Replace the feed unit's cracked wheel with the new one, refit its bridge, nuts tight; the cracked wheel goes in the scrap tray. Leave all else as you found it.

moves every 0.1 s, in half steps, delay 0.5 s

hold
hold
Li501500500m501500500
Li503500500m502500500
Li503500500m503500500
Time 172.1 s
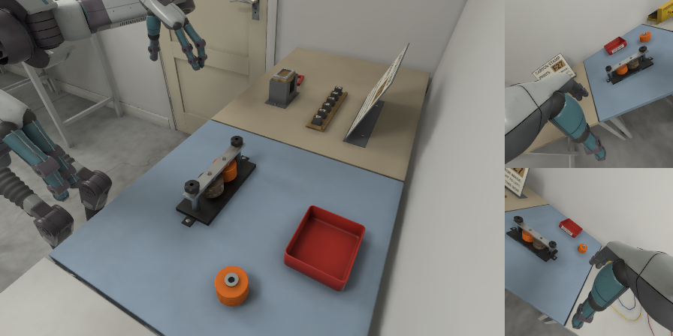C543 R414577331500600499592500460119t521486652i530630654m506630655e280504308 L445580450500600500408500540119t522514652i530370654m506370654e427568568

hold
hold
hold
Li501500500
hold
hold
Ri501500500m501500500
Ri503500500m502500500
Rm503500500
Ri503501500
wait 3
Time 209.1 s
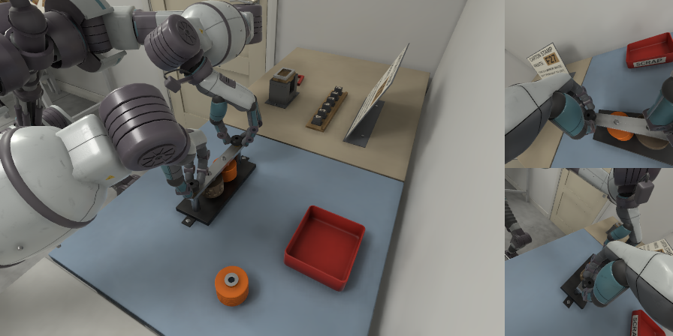C543 R467608354500600501524499597023t520537652i534580655m508580654e365588292 L488607394500600500400500490022t520464653i534421654m509422654e493572501

R498496499500498500500t500499500 L499496498500498500500m500499500e498466499
R498500499498534501500t500499500i500501500m500500499 L500498500501532502500t501500500i500499500m500499500e496466541
R500500500498576501500t500498500i500502500m500501500 L500498500501576502500t500502500i500498500m500498500
R496498501500596500500t500495500i500506500m500505500e417472469 L499498502500596500500t500505500i500495500m500493500e488506604
R499500502500594500500t501495500 L499500504498594501500t500505500m500492500e487532602
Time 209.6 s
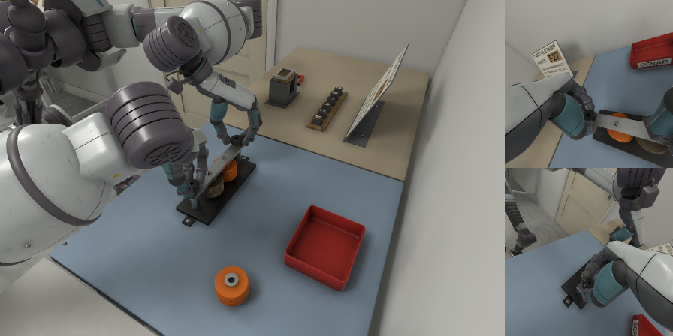C543 R467608354500600501517499599026t520536653i534582655m508582655e367587293 L488606394500600500401500483025t520466653i534420654m509421654e492566499

R501500502501590498500m501504499 L501500502498588501500t501503500i500496500m500495500
R502502501501586498500t501498501i500500499m501501500 L502502501499584502500
R500504500499582498500i500499500e477470492 L502502501497582503500m500501500
R501500502499582498500m500499500e495464497 L502500501497582503500
R501500504499582498500m500499500 L502500501499582502500
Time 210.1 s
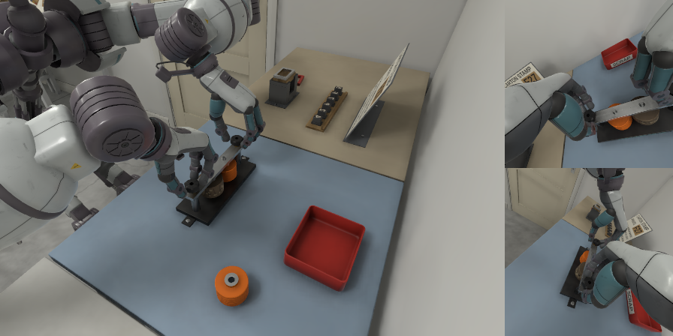C543 R466607354498600499576502565036t520531653i534588655m508587655e353583288 L488606394500600501413500550037t521471653i534415654m509413654e490564518

R501500504499580498500e530476508 L502498499499580502500e496518514
R501502502499580498500 L502502499499580502500
R502500501498582499500 L504500499497580503500
R502502501498582501500t501502500i500498500e574482523 L502502499499580502500i500499500e510556459
R502500501498586501500t501505500i500495500m500496500 L502502499501586502500t500496500i500502500m500503500e515576433
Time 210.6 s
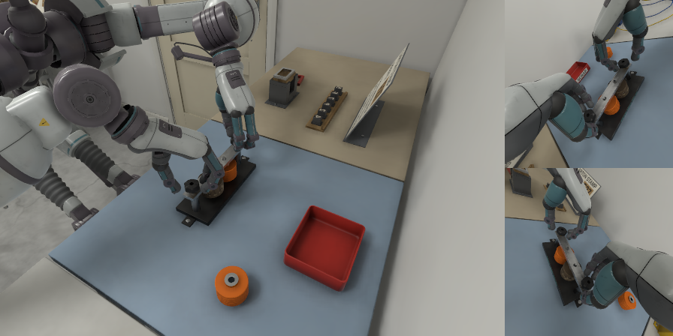C543 R466607354499600500600501502037t521529654i534587655m509587654e349576287 L488606395501600501465499594038t521472653i534413654m509413654e487571532

R502500501498596501500t501506500i500494500m500493500 L502504499501596502500t500493500i500506500m500507500
R504500501496586501500t500505500i500494500e590482541 L502502499501588502500t500490500i500509500m500510500
R502498501496558501500t500505500i500494500m500495500e560468532 L501500498501558502500t500496500i500505500m500505500
R501496502496530501500t500501500i500498500m500498500e528460516 L498500499502528501500t500501500i500499500m501500500
R498498501498508501500t502508498i499497499m500498499e506464506 L498500501t500496499i499502500m500501499
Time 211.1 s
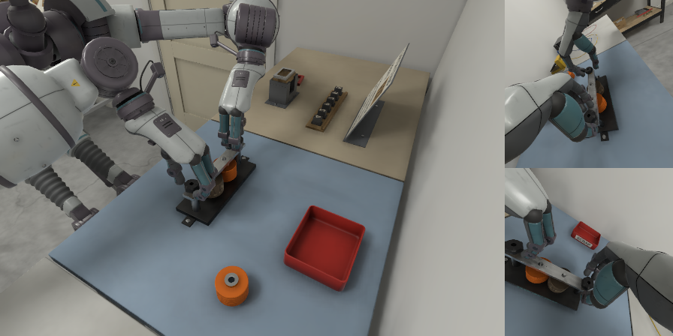C543 R466608354500600502567501426031t521533654i534584655m509585655e365572292 L489606395501600500546500589035t521470653i534414654m509415654e489582524

R500500500498480501500t502514496i498493498m500495498e476462491 L500500500502482499500t501488497i499505499m500505498
R500500500500440500500t502518495i498490497m499492497e437474471 L498500501500440500500t501487497
R498498499501412498500 L498498501500410500500t500490497
R498498499501406498500t503519495i499490497m500492497 L498498501499406498500t501488497i499506498m500506498
R498498499501410498500m500492497 L498498501498412499500t501486496i499507498m499508497
